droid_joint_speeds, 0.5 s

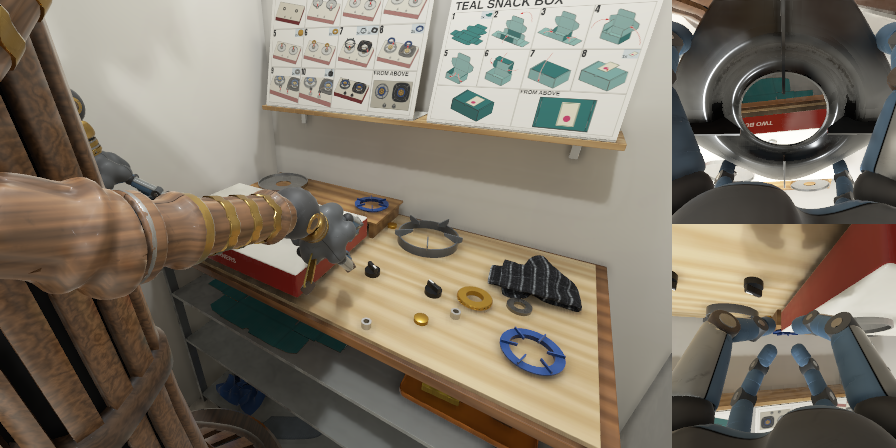R joints 5 -56 15 125 28 -21 -63, 296 -391 950, 75 -15 -65, 59 60 54, 36, tips 0 -28 179, 27 0 179, 0 27 179, -28 0 179. L joints -3 -36 -13 138 -4 -94 -68, 294 127 983, 14 -10 -98, -17 98 -12, 195, tips 0 126 167, 127 0 167, 0 -127 168, -127 0 167. Torso joints 615. Base. Camera -374 -473 1362, 88 11 -47, 12 -99 -1

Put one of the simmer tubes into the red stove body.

[0.13, 0.26, 0.16, 0.22, -0.26, -1.21, 0.27, 0.82, 0.000, 0.000, 0.000, 0.000, 0.000, 0.000, 0.000, 0.000, 0.000, 0.000, 0.000, 0.000, 0.00, 0.00, 0.00, 0.00, 0.00, 0.00, 0.00, 0.00, 0.000, 0.000, 0.000, 0.000, 0.000, 0.000, 0.000, 0.000, 0.000, 0.000, 0.000, 0.000, 0.000, 0.000, 0.000, 0.000]
